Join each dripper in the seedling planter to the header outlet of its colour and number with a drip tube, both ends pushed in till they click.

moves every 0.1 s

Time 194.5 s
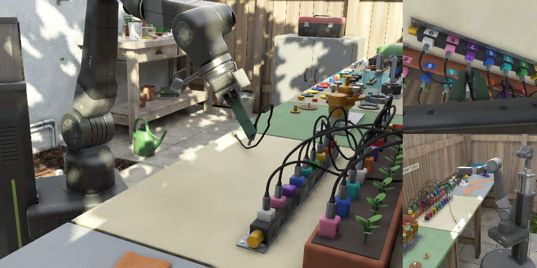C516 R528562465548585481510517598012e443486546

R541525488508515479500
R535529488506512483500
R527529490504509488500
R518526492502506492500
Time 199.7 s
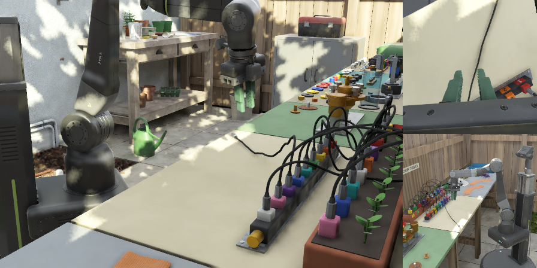C516 R530565529511598519576479562024e444484559

R502509570517510515500
R502509569517510515500
R502510567518511515500
R500517562518511515500
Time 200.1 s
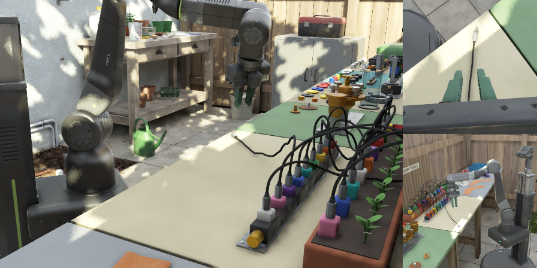C516 R531569561493590544589486543024e450486562

R499524554517510515500
R498533543516509514500
R497539534515509512500
R496538525512508509500
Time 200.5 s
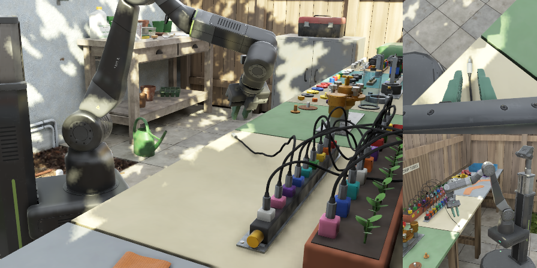C516 R530584578484576563596497528024e461489562

R496532517509505507500
R497522510505503504500
R498513506
R498505503
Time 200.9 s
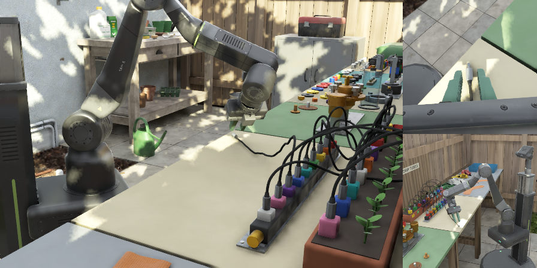C516 R529592581482571568597500525024e468493562

hold
hold
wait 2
R498503502
R498507503
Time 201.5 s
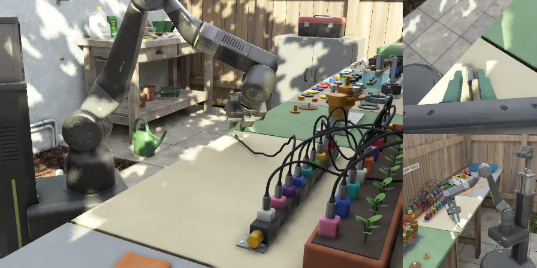C516 R529593582483571568597500525024e468493562

R498510504
R498510505
R498510505
R498508503
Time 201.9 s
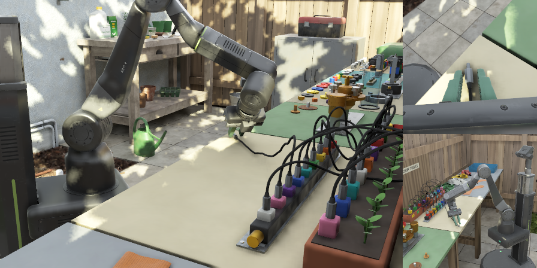C516 R529598584482571568597500525024e470494562

R499504502
R499501501
hold
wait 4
R499499499
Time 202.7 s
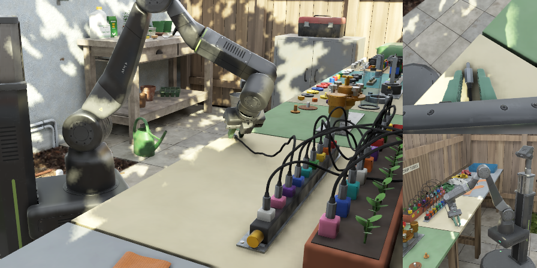C516 R528599584482571568597500525024e471494562

hold
hold
hold
R499500501500500500476
hold
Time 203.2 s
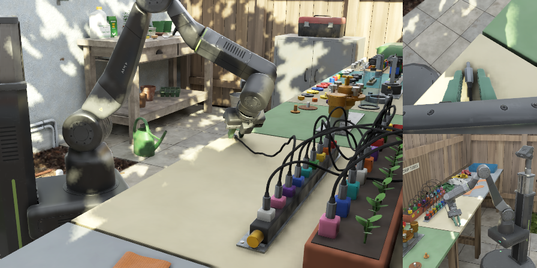C516 R528599584482571568597500525023e471494562

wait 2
R499499500
hold
R499496499
R499491498
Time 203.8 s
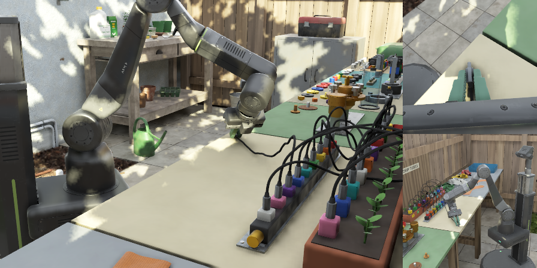C516 R528598584482571568597500525012e471494562

R500482495498499498500
R502472490495497496500
R503461484491495493500
R506453478488494491500
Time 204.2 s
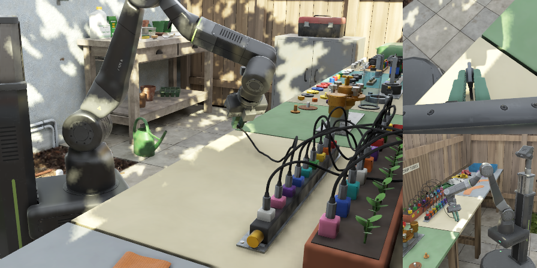C516 R530587579484576562596497529012e463490563

R510451472485493489500
R515455466484492487500
R522463460483491486500
R528470455482491487500
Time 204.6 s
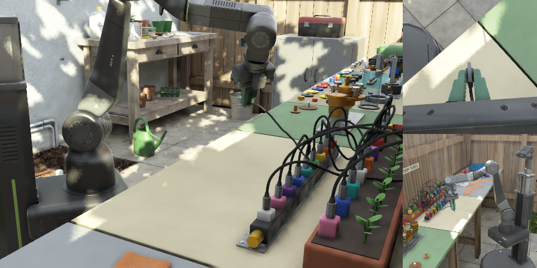C516 R536568565494590542590487541012e454487564

R533476453482491487500
R535478451482491486500
R535480450482492486500
R535481449482492486500
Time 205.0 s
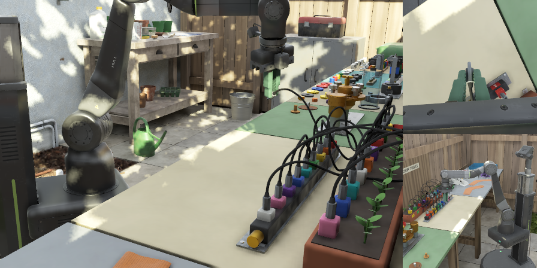C516 R551558544508598518581483556012e458488562

R536483449482491486500
R535485448482491486500
R535488447482491486500
R535490446482491485500
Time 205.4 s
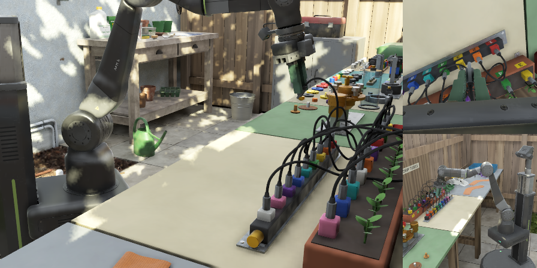C516 R566552522527596495569485570012e464491558

R535495447482491485500
R536500450482492486500
R537507454482492486500
R537515458483492486500
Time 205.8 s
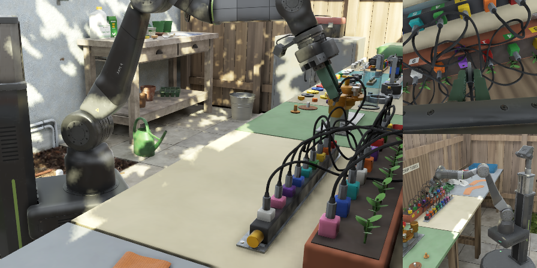C516 R580551503544587478559490580012e470495554

R534523465485492487500
R530528473487494490500
R523529481491496493500
R516526488495497496500
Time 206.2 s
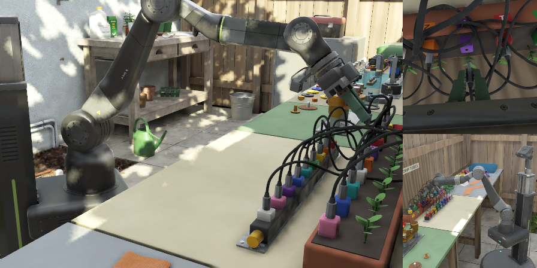C516 R594560489560573467549499587012e478500549

R509520493
R503513498499500499500
R500506500
hold
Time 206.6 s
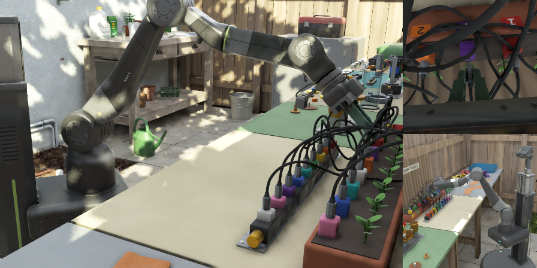C516 R597568487562570466548500588012e481503548

hold
hold
R499501500
R499504499
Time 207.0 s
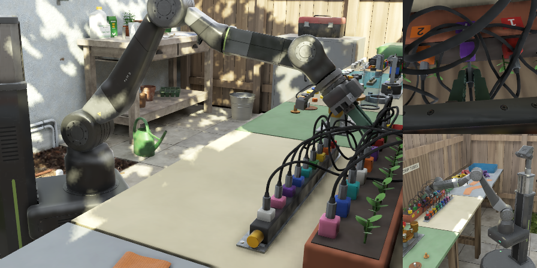C516 R597569487562570466548500588012e482503548

R498507499
R498508500
R498507501
R499507501
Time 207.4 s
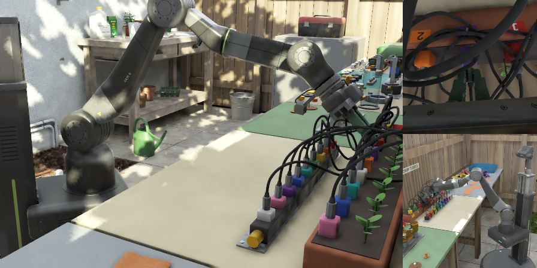C516 R597571486563570465548500588012e482503547

R499507500
hold
R499505500501500501500
hold
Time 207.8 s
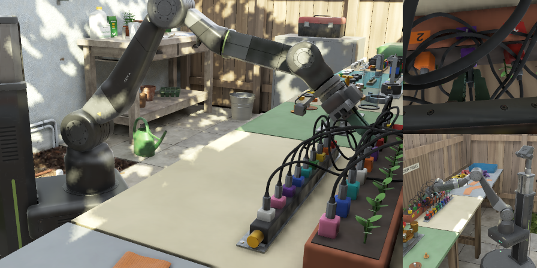C516 R597571486563570466548500588012e482503547

hold
R499510501
R499515501
R499520501
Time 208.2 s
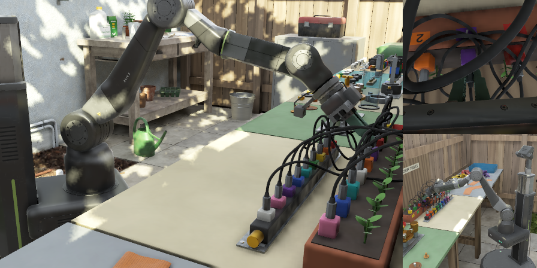C516 R597572486564568465548500588012e482503547

R499525500
R499524500
R499526500
R499520500
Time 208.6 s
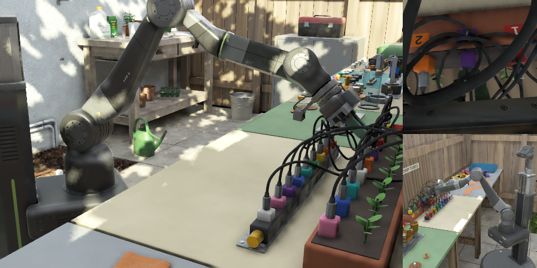C516 R597573486566566464548500588012e483503547

R499513500
R499506500
R499499500
R499498500
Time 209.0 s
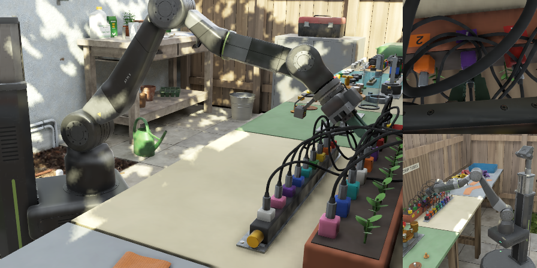C516 R597573486563570466548500588012e482504547

hold
hold
R499498501500500500518
R499499501
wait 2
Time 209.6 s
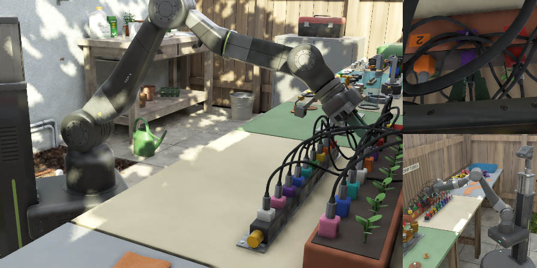C516 R597573486562570466548500588012e483504547

R497497502
R494493503
R488485506
R483479509
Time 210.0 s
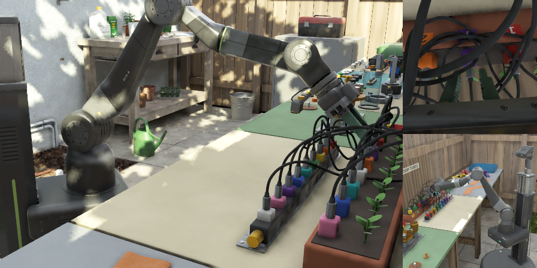C516 R594569488562570466548500588030e480502548

R477470513501500502500
R471465516502500503500
R465463519502500504500
R460467522502500504500
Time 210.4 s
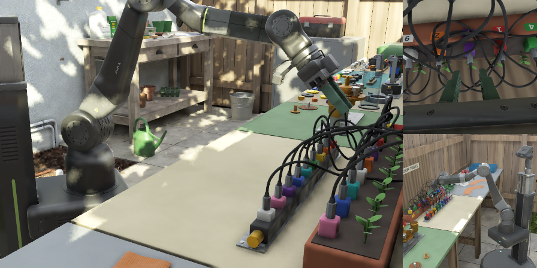C516 R582555495559574468548500588030e468493553

R455478525503500505500
R451489527503500505500
R448498528503500506500
R447503530503500506500
